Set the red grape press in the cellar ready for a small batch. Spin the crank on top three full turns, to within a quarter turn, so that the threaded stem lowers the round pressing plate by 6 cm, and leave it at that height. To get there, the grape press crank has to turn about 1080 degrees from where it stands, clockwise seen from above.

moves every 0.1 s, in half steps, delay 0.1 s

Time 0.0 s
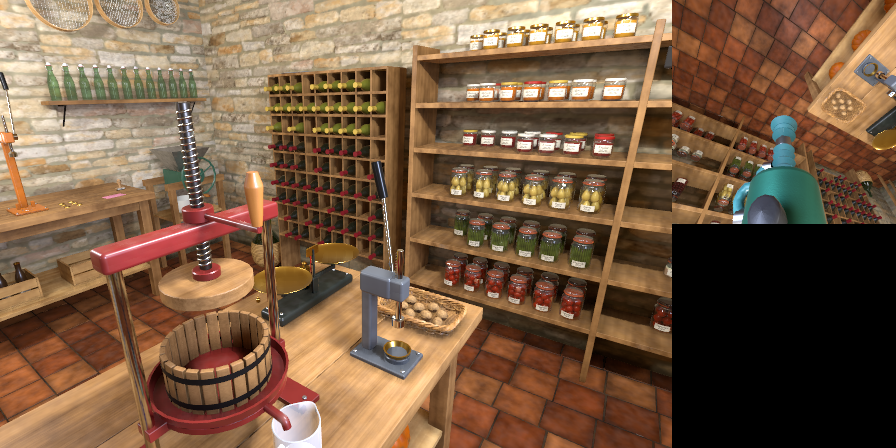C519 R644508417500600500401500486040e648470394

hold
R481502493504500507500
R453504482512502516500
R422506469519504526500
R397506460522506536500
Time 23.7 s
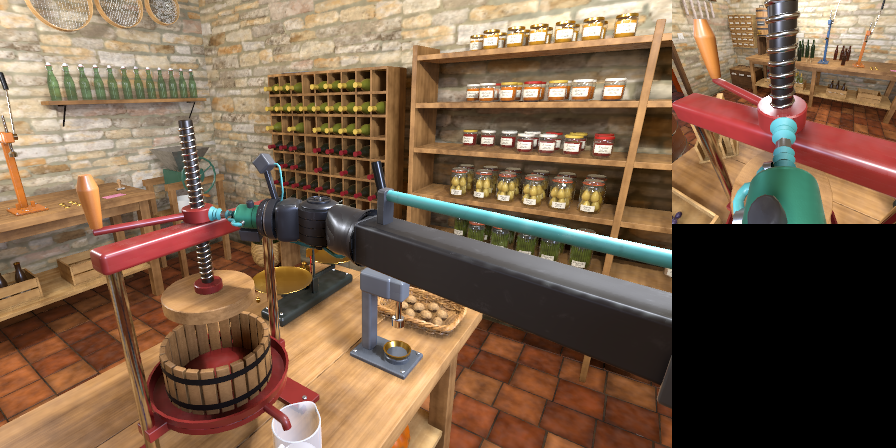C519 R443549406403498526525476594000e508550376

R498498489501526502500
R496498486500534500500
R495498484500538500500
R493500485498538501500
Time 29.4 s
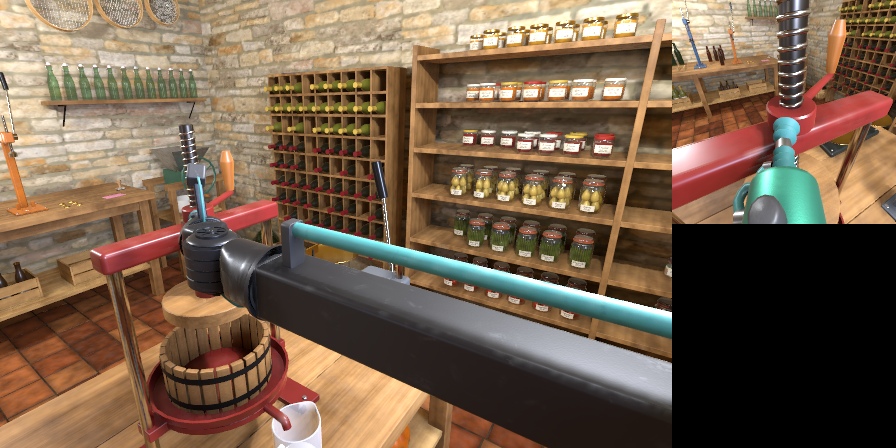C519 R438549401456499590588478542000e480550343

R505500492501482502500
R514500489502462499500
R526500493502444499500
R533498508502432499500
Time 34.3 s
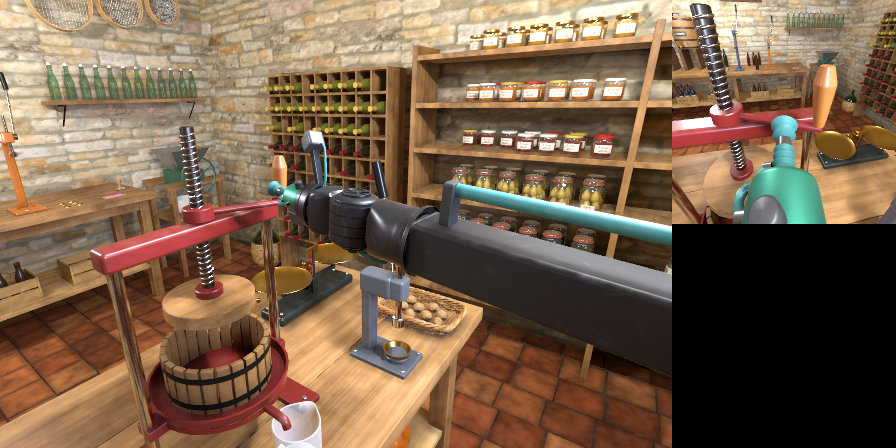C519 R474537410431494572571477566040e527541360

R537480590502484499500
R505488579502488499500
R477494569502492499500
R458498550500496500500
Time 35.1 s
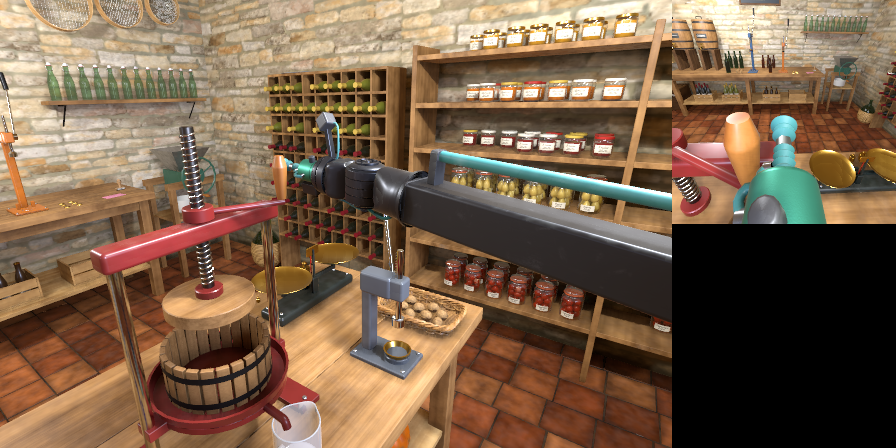C519 R471533433423493564564475573040e523539383

R498500475500498500500
R510498468500496500500
R514498458500494500500
R516498447500494500500
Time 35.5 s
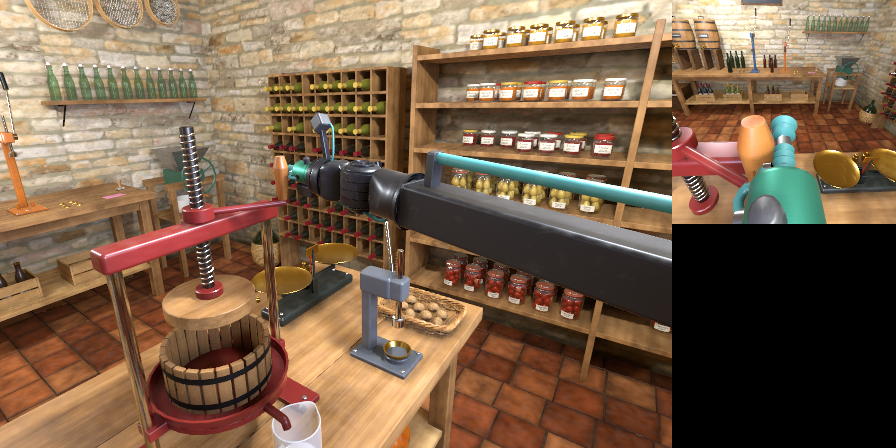C519 R471534428422493563562475574040e526539378

R515498437500492500500
R511498423500490500500
R506500411502490499500
R501500400502490499500
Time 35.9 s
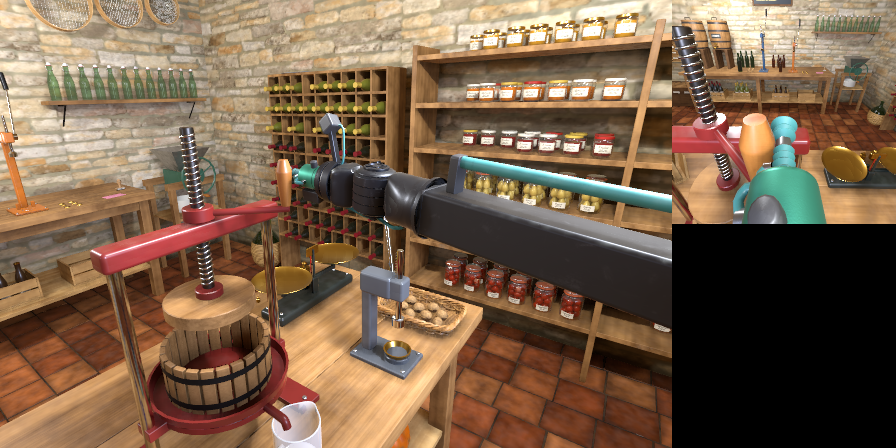C519 R474533414419493558558475578040e530539366

R494500395500490500500
R479500395500492500500
R467500398501492502500
R452502405500492500500
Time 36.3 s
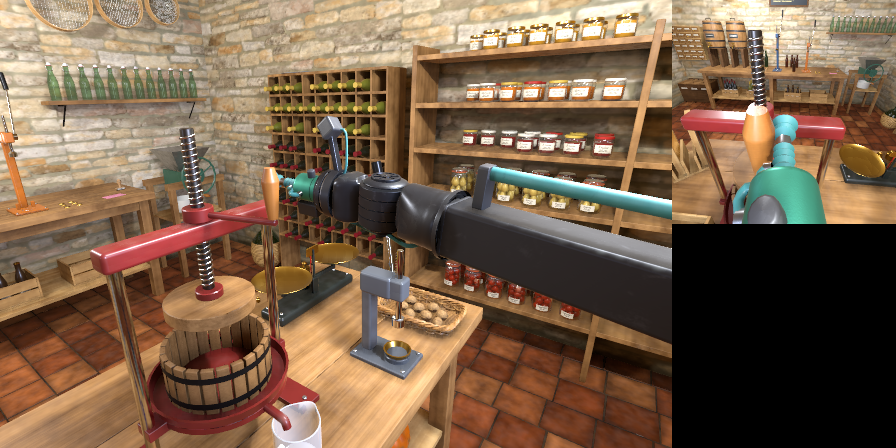C519 R471534393415493553553475581040e529539348

R438506412500492500500
R420508425498492501500
R410510439
R403512454499500498500
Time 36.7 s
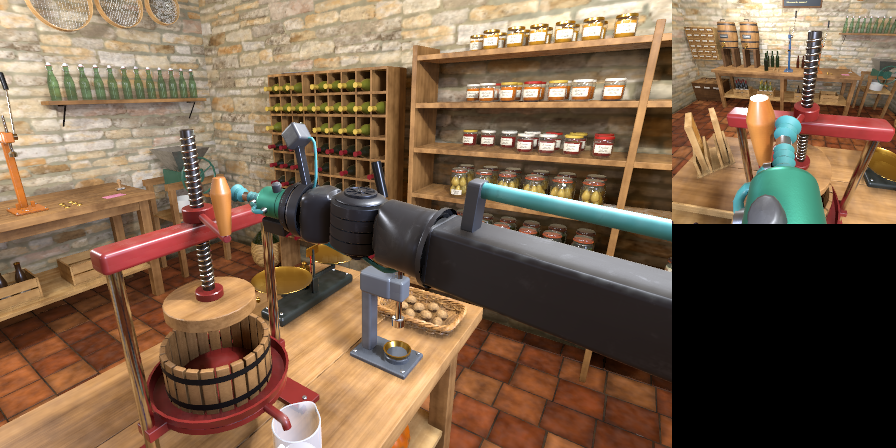C519 R457535376413492548548476584040e517540336

R398516465498502497500
R396520480497504499500
R392522490497506499500
R393524506499508498500
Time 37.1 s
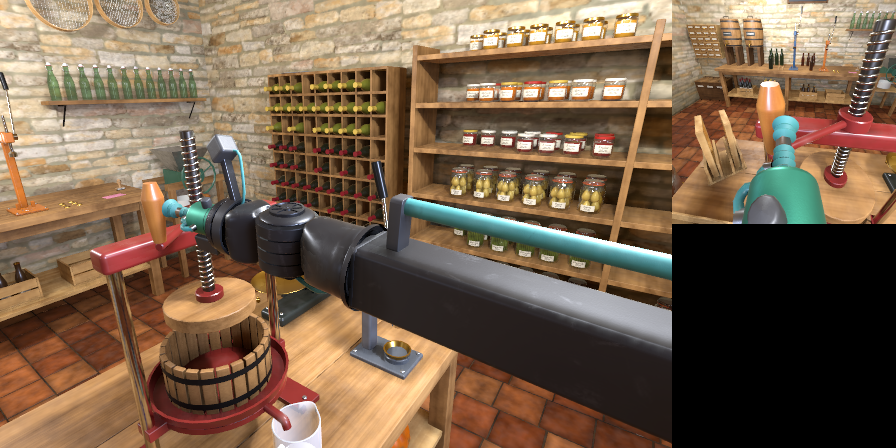C519 R437538370413494550550476584040e496543331

R398524519498508497500
R426528537497508499500
R457532553497508499500
R501528566499508498500
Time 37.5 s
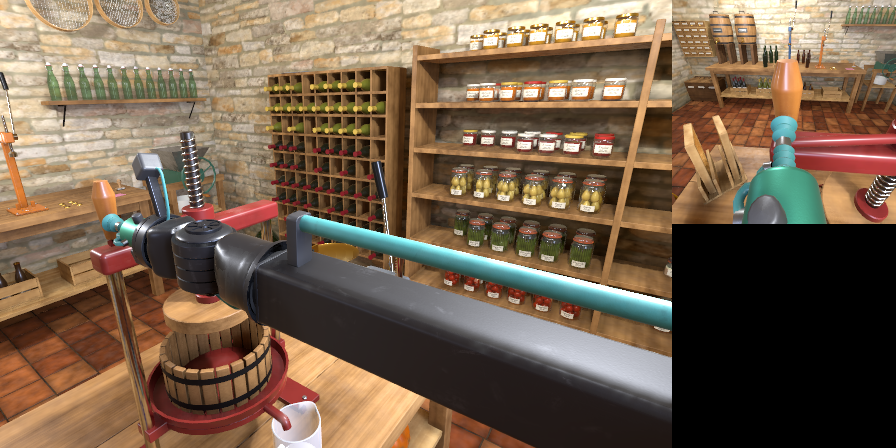C519 R418543374416496554554477581040e479547336

R537522574499506498500
R555516576499506498500
R554512579499506498500
R539508570499506498500
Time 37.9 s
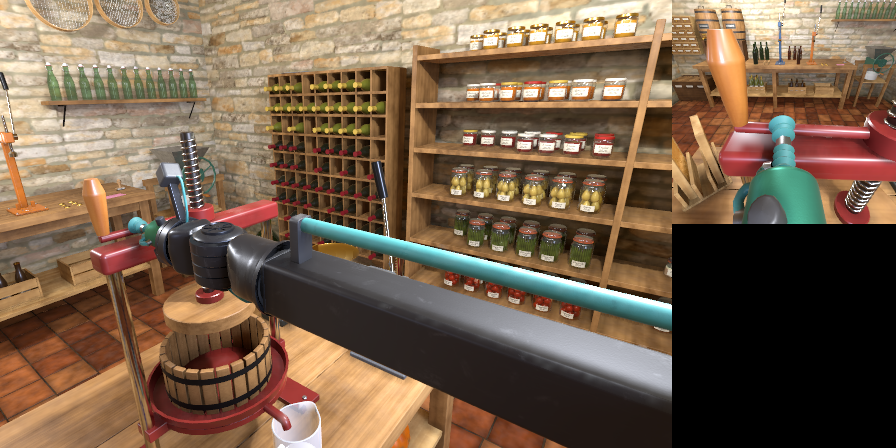C519 R425547389419497558557477579040e485550348

R526504564500508500500
R511500540
R504500518500502500500
R516502492500494500500
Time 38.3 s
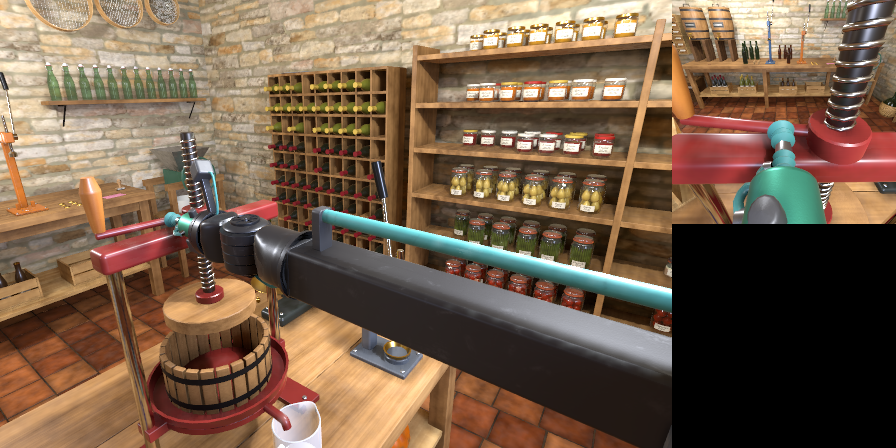C519 R429548399421497561560477576040e487550354

R536500471500484500500
R557498474500476500500
R565498495502474499500
R560502524502474499500
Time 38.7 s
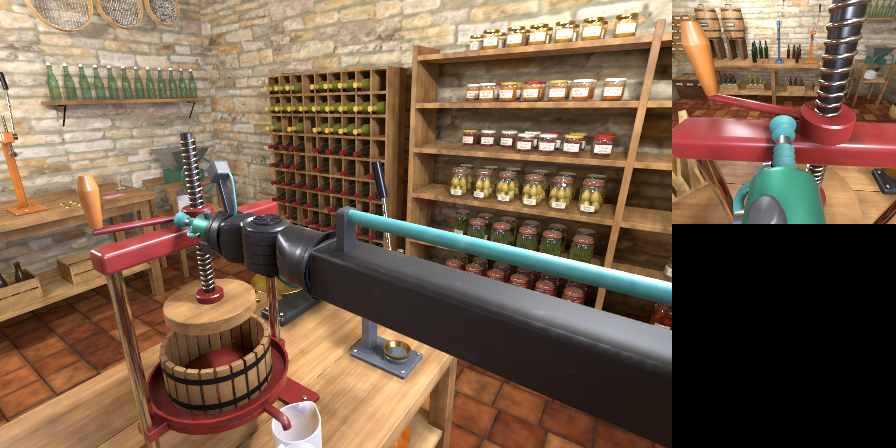C519 R438548396415498552551477583040e501550356

R548502543502474499500
R525502543500472500500
R504502537499472498500
R488502522499476498500
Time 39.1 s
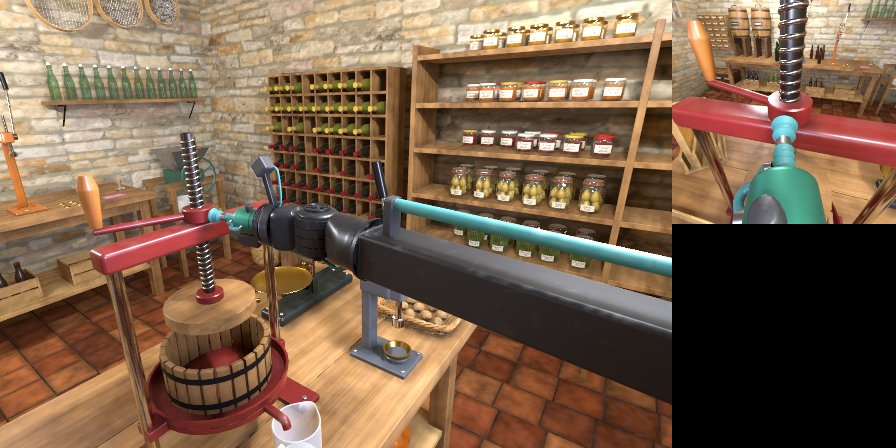C519 R446549403406498535534476591040e509550370

R483500515500480500500
R487500506500488500500
hold
R497500499
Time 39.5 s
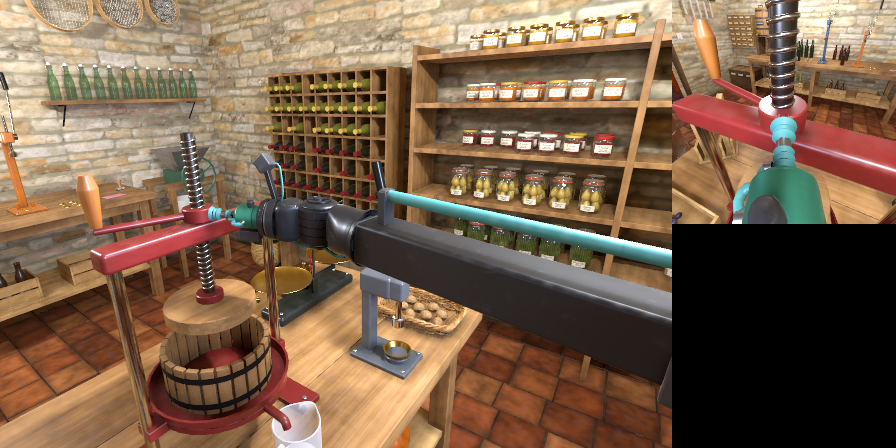C519 R443549406403498524523476594040e508550376

hold
R498500501500500500460
R498500501
R498500501501500502500
R499500498501506502500
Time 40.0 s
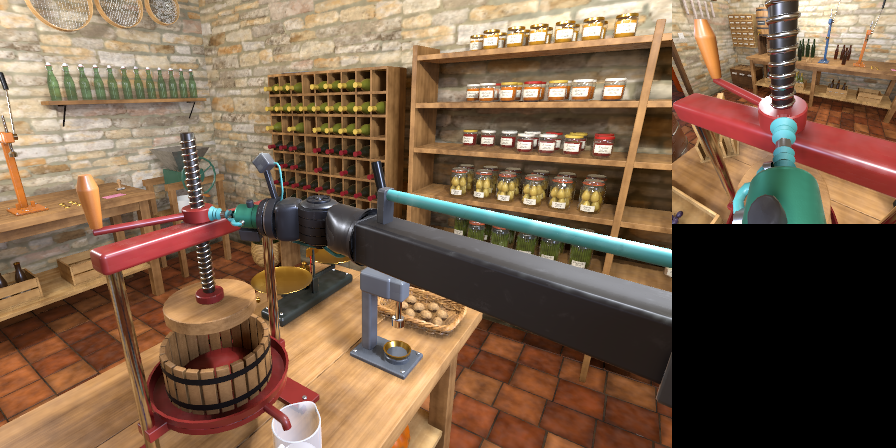C519 R443549406403498524523476594040e508550377

R500500496500514500500
R498500489500526500500
R496500486500534500500
R494500483500538500500
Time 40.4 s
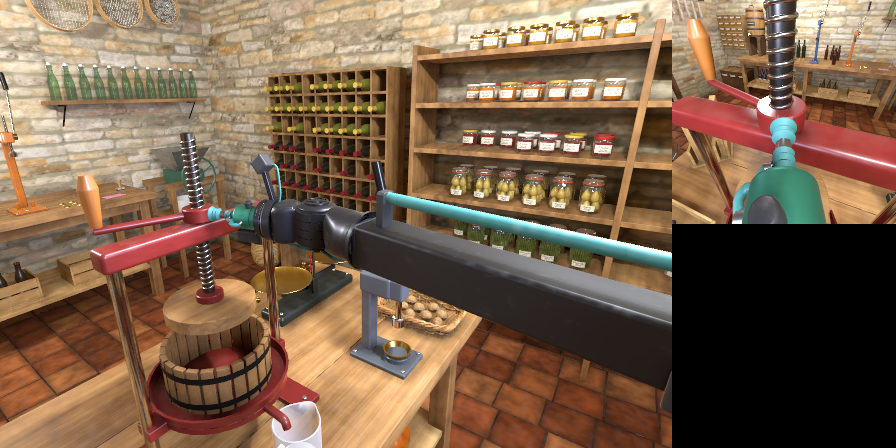C519 R443549405407498536536476590000e506551369

R492500484498538501500
R490500485498536501500
R489500486498536501500
R488500484498538501500
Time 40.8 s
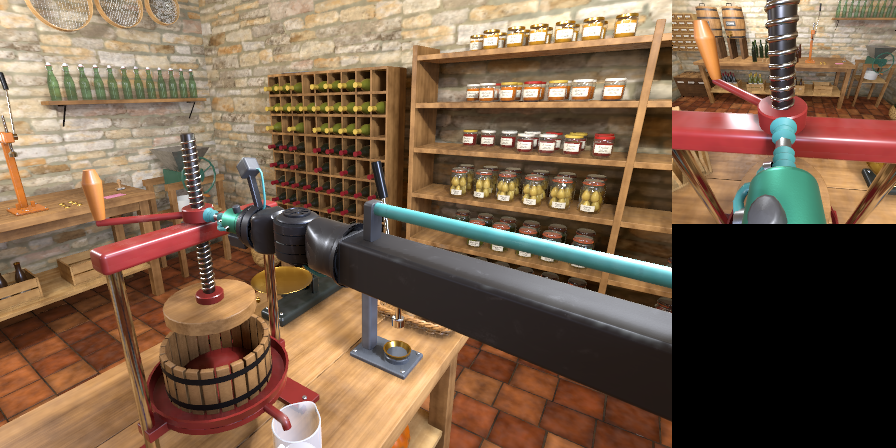C519 R442549404420498559558476578000e499551357

R482500483498538501500
R480500484498538501500
R480500487501536502500
R482500490501536502500
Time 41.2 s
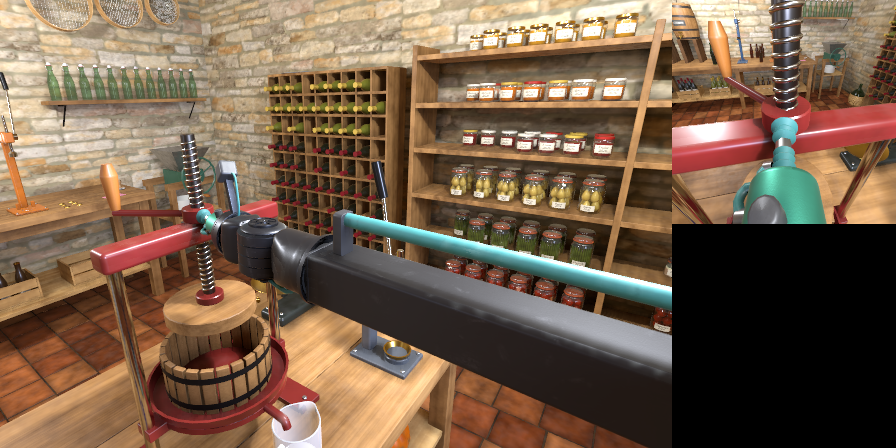C519 R440549401438498579577477560000e488550347

R483500492499536503500
R487500494499526503500
R490500495
hold
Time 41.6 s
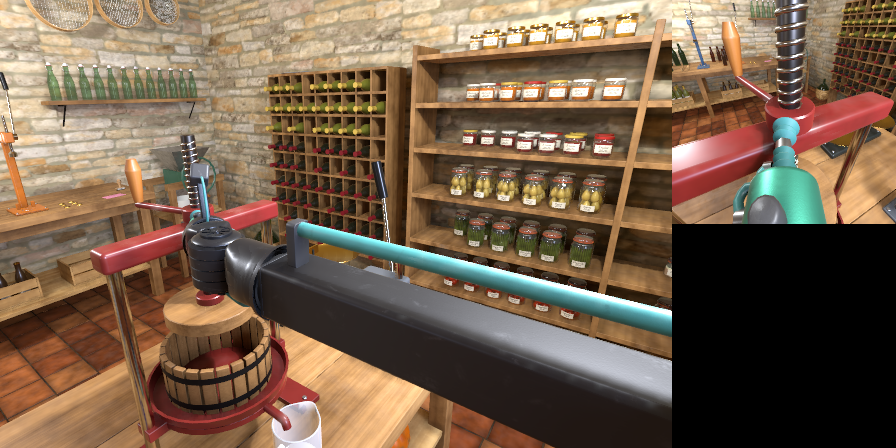C519 R439549401457498590588478542000e480550343

hold
R504500491500482500530
R513500487500464500500
R524500490502450499500
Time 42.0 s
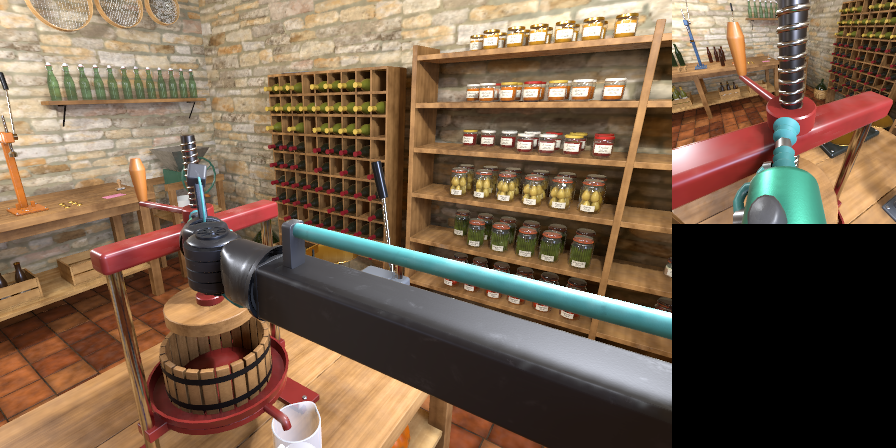C519 R439549401450498587585477548000e485550345

R530500495502444499500
R528500511502440499500
R522500519502438499500
R516500525502438499500
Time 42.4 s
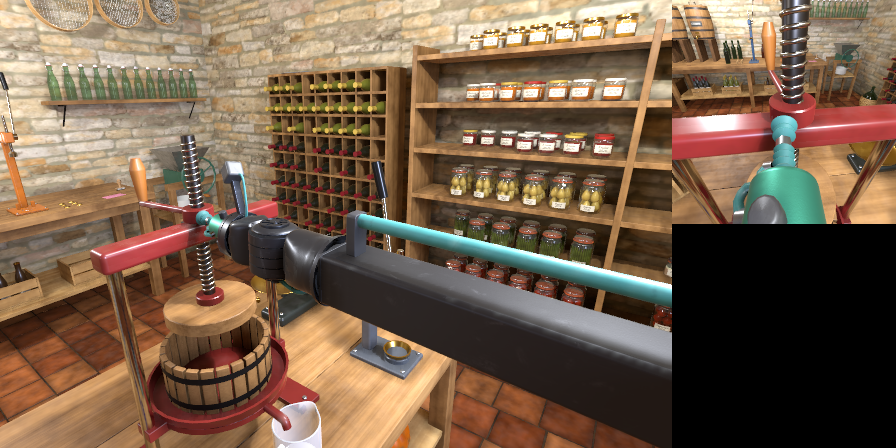C519 R443549400421498561560476577040e502551357

R509498525502442499500
R495500522502454499500
R486500516500466500500
R487498506500482500500
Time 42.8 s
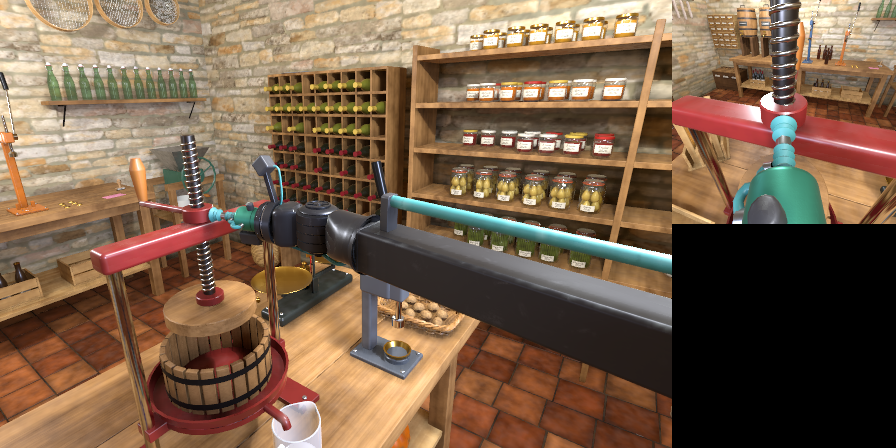C519 R444549405404498529529475593040e508551375

hold
hold
hold
R498500501500500500460
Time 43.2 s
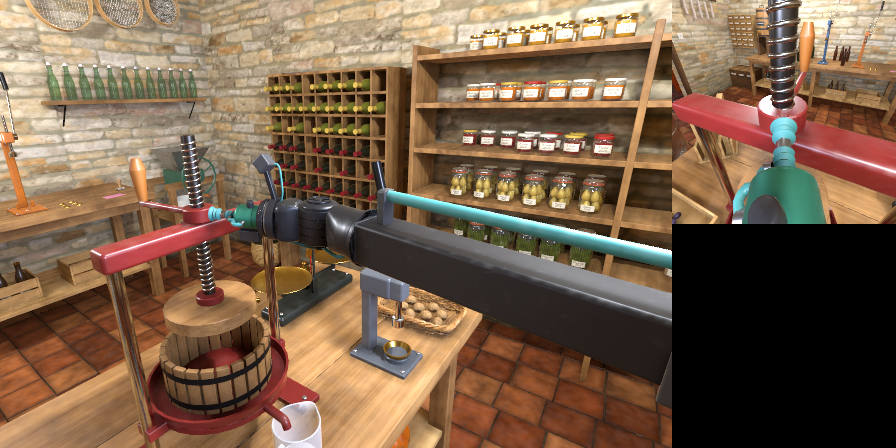C519 R443549406403498524524475594040e508551376

hold
hold
hold
hold
hold
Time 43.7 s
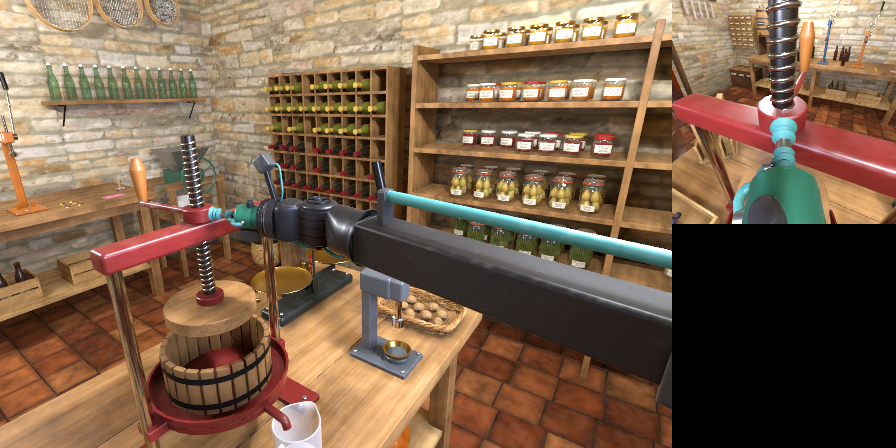C519 R443549406403498524524475594000e508551376

R499500498500504500500
R500500496500512500500
R499500491500522500500
R497500488498532501500
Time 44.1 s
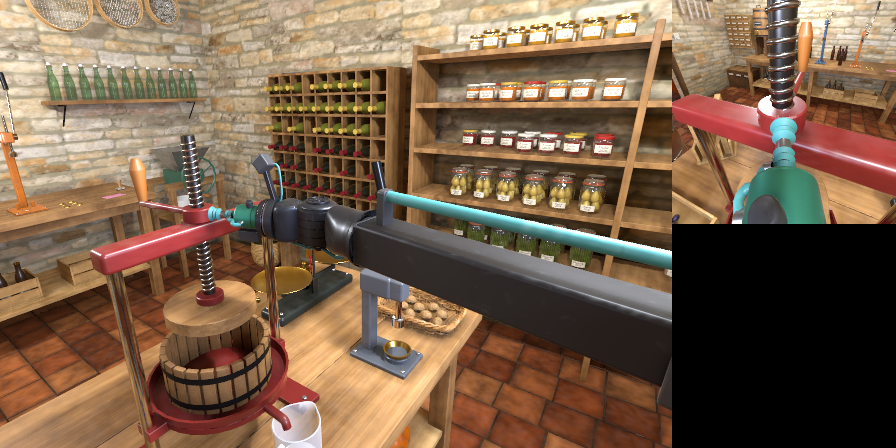C519 R443549406404498529529475593000e507550373

R495500484498536501500
R494500483498538501500
R492500484498538501500
R489500483498538501500
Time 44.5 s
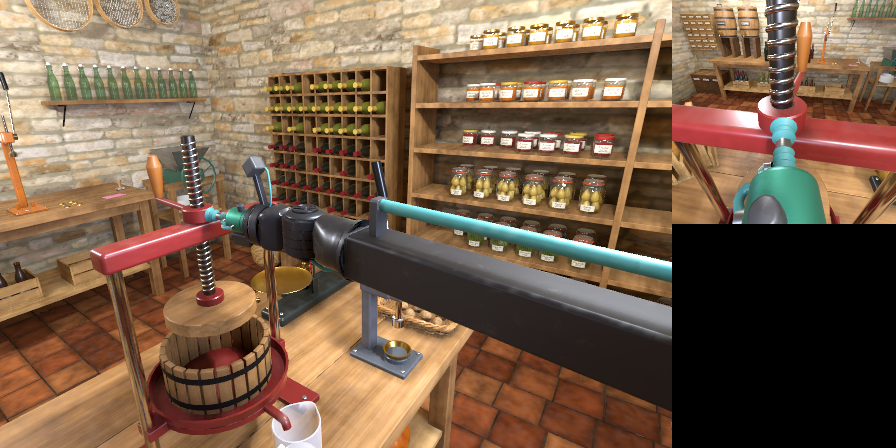C519 R443549404415498552551476582000e502550361

R488500484499538503500
R486500485498536501500
R483500485498536501500
R480500484498538501500
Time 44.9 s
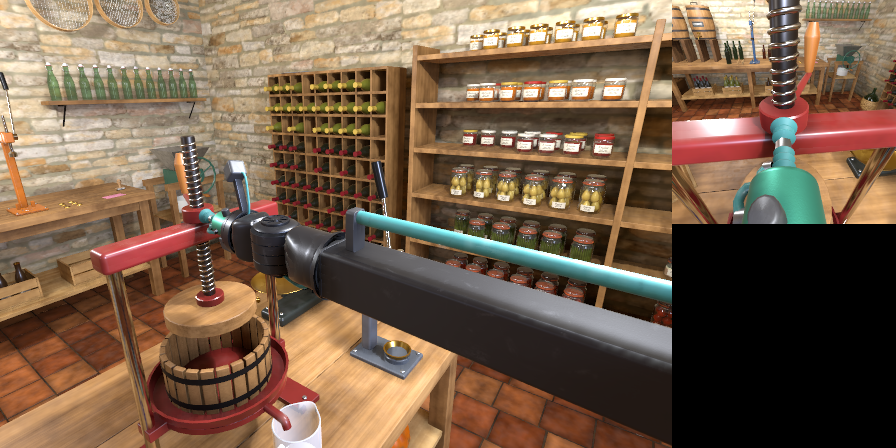C519 R441549402431498573571476566000e493550350

R480500487499538503500
R479500489499536503500
R484500493499528503500
R490500495501514502500
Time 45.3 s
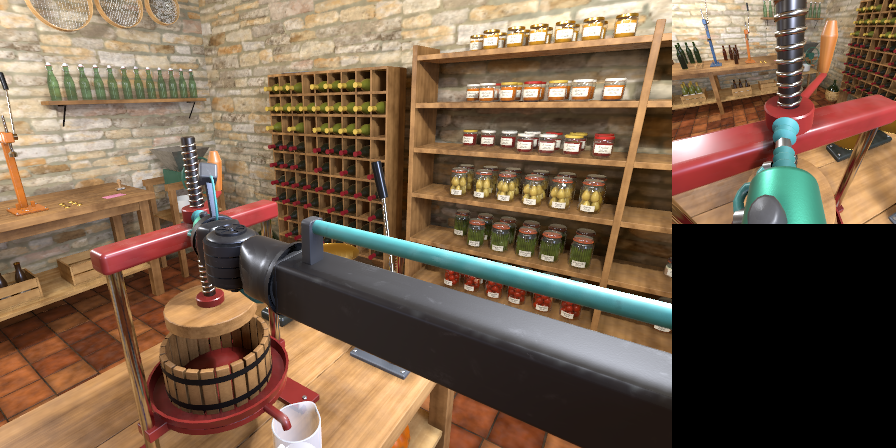C519 R439549401453498588586477545000e481550343

hold
R495500496500500500500
hold
hold
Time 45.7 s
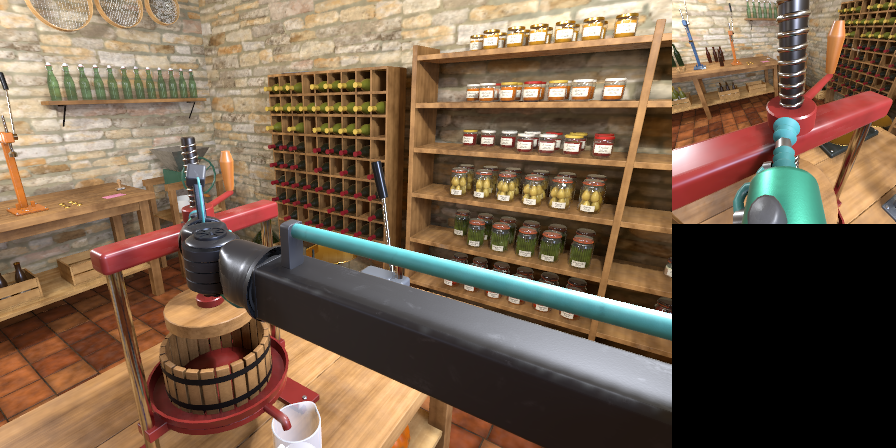C519 R438549401457498590588478542000e480550343

hold
R504500491500482500530
R513500487502466499500
R524500490503454501500
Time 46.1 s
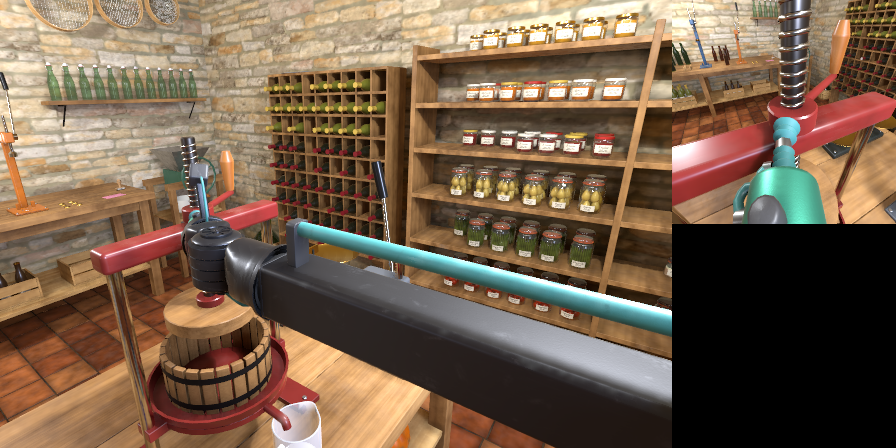C519 R439549400448498585583477551000e484550344

R531498493503446501500
R528498506500444500500
R520502516501444497500
R513502525502444499500
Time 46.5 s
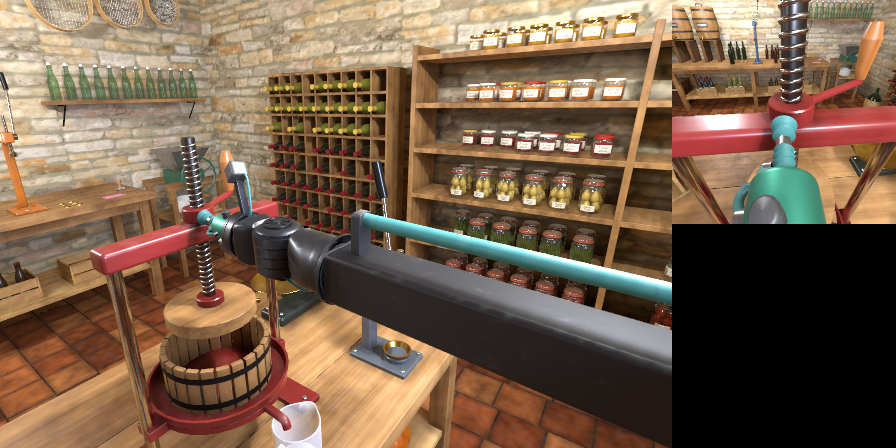C519 R443549400420498560558476578040e501551355

R509498525502446499500
R498498523500456500500
R488500515500470500500
R487500506500484500500
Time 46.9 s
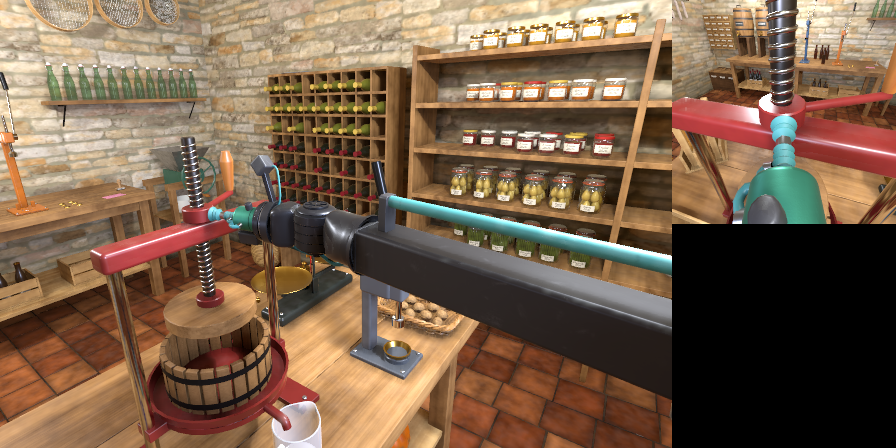C519 R444549405406498533533476591040e507551372

hold
hold
R497500499500500500460
hold
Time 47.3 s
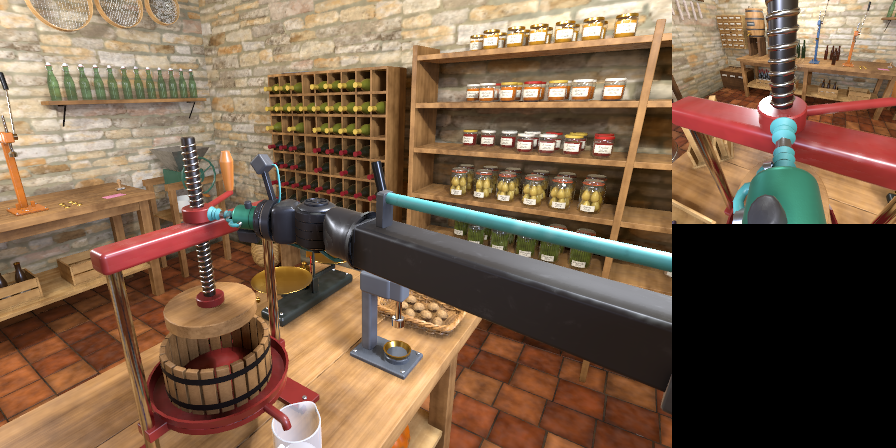C519 R443549405405498530530476592040e507550373

hold
hold
hold
hold
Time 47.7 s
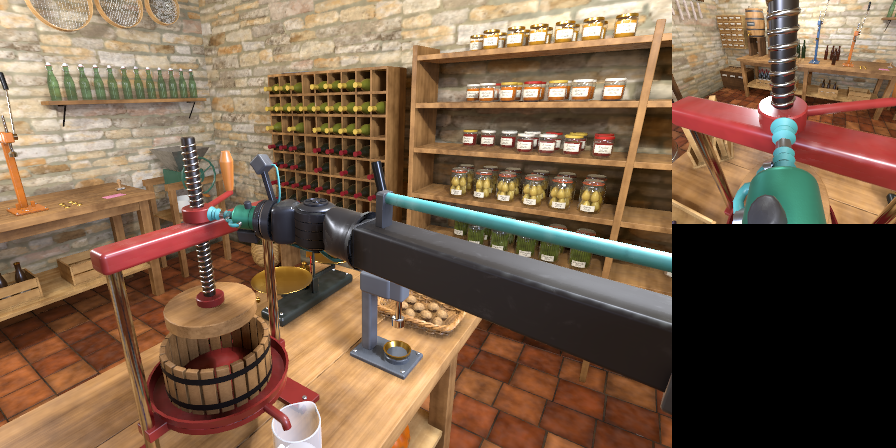C519 R443549405405498530530476592000e507550373

hold
R501500497500508500500
R499500494500518500500
R498500489500528500500
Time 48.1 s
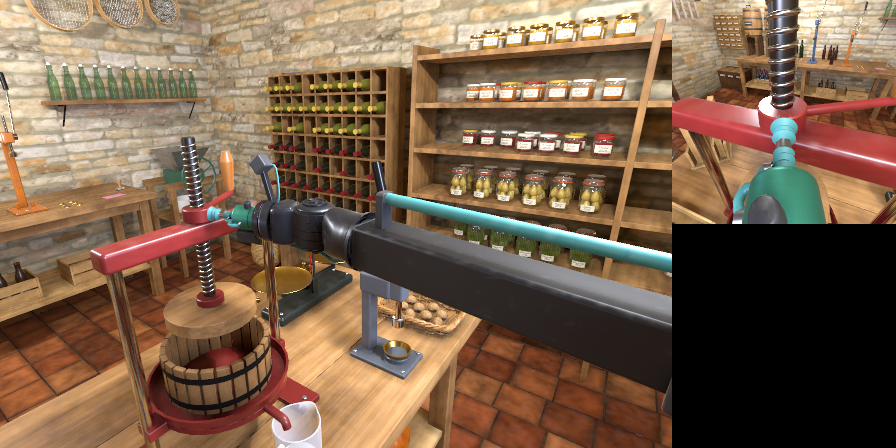C519 R443549405406498535535476591000e506550371

R496500486500536500500
R492500484498538501500
R489500483498540501500
R488500484499540503500
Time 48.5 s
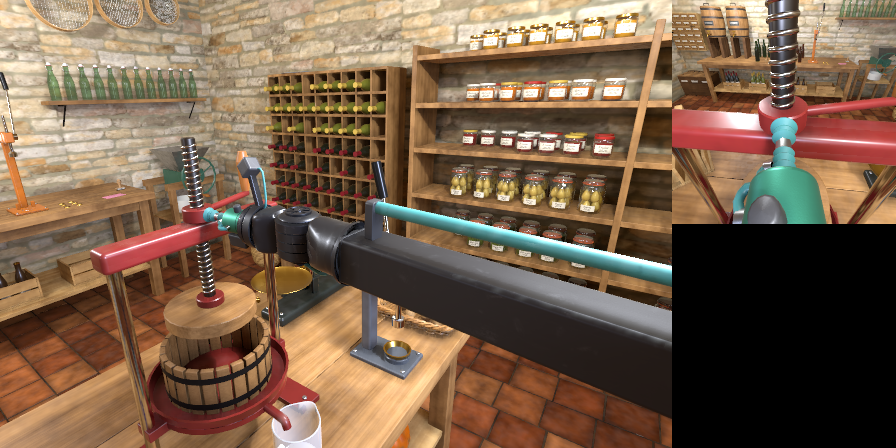C519 R442549403419498559557476578000e500550359

R488500484499538503500
R484500486498538501500
R480500484498538501500
R479500485500538500500
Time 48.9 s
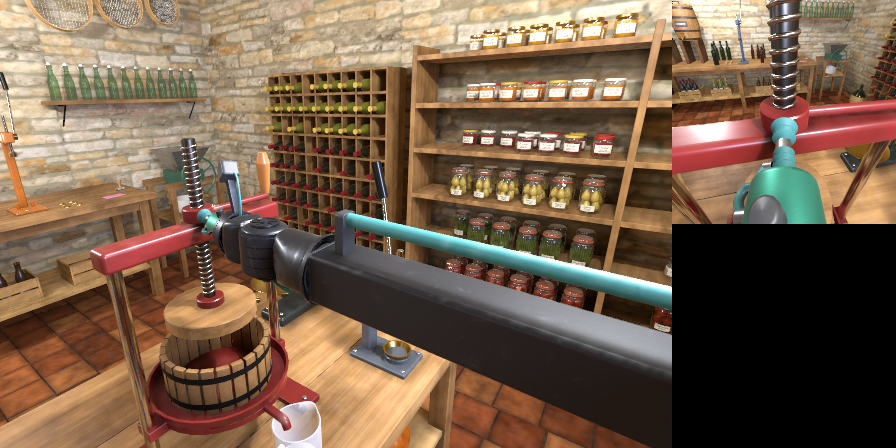C519 R441549402438498579577477560000e490550349

R478500488501536502500
R485500491501522502500
hold
R498500497
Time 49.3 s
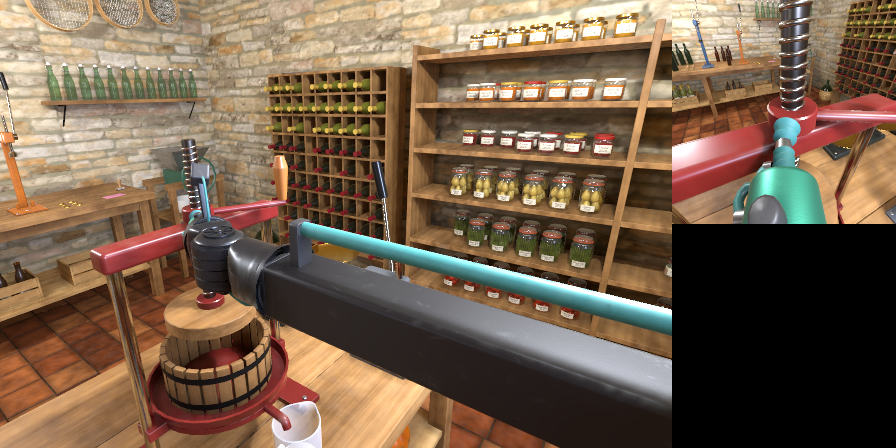C519 R438549401453498588586477546000e482550344

R498500497500500500500
hold
hold
R510500482500490500530
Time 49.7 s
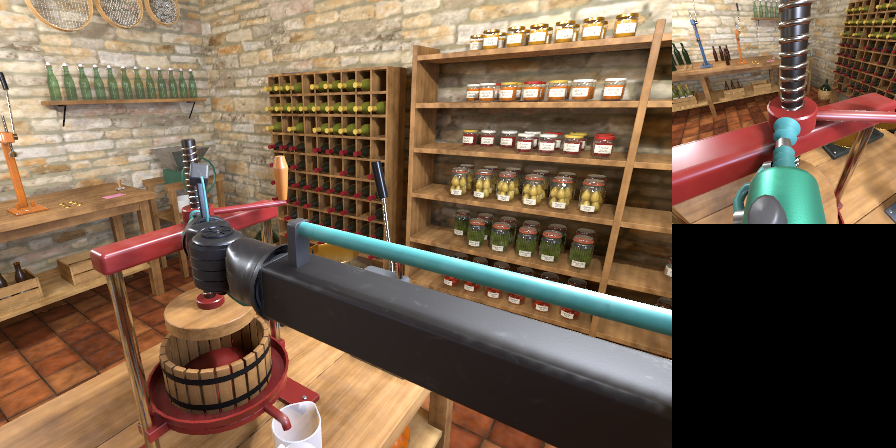C519 R438549401453498588586477545000e481550344

R523498469501484502500
R540494463501484502500
R554486462503488501500
R565482471503490501500
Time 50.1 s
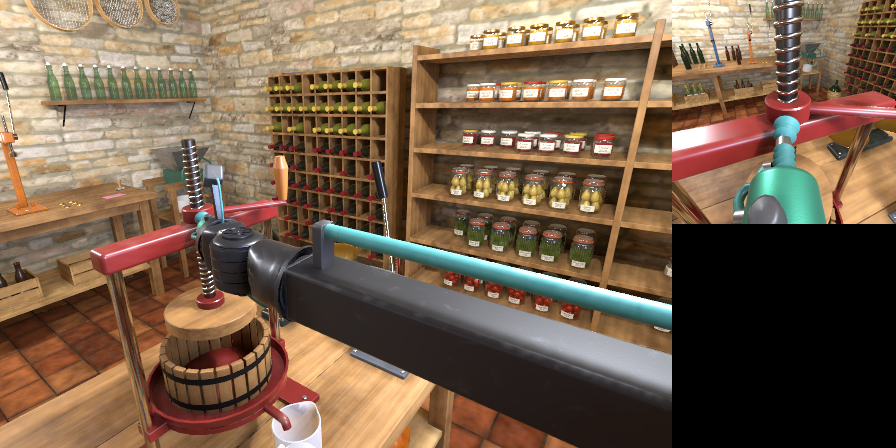C519 R445547395445497583582477553040e491550340

R567486491501492502500
R576482504501492502500
R586474512501490502500
R586468536503486501500
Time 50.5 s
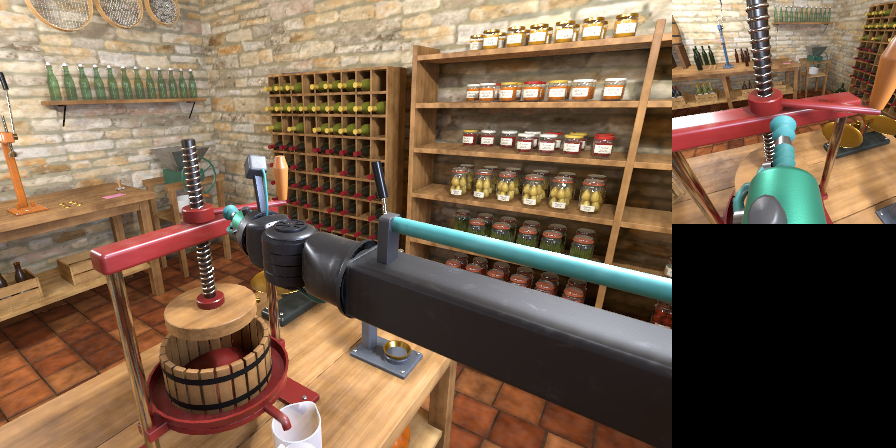C519 R460544395440496580578478558040e508547341

R580466561503484501500
R571466576504484502500
R565468577504484502500
R558472582504482500500
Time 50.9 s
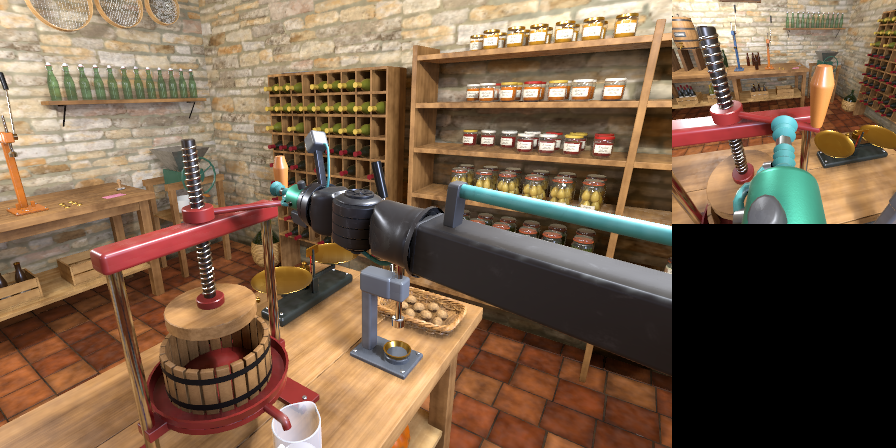C519 R475537409431493573572477566040e526542356

R549476585504482500500
R521482583502486499500
R489490573500490500500
R463496558500494500500
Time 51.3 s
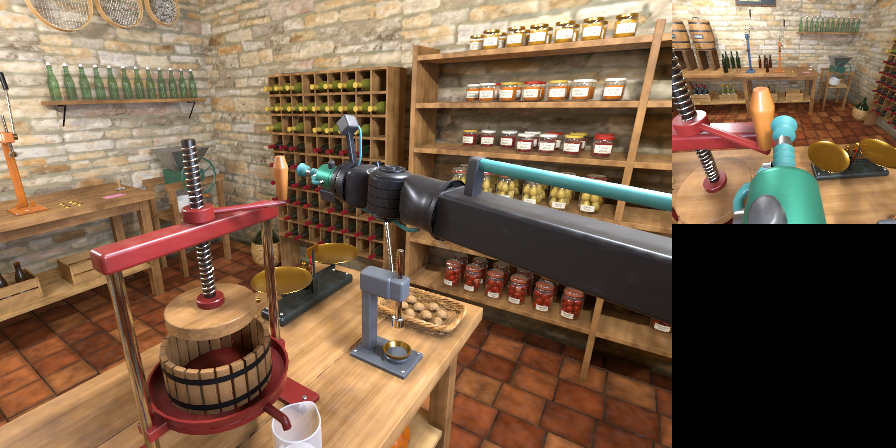C519 R480533425424493565564476572040e533539375

R458500543
R458500527
R462498512500500500500
R473500495
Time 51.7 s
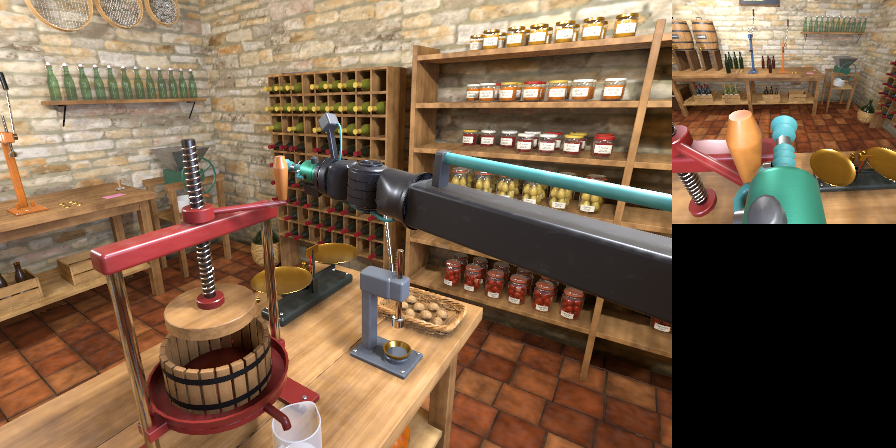C519 R471533431424493564564476573040e525539382

R487500482
R502500473500498500500
R512498466500494500500
R515498455500492500500
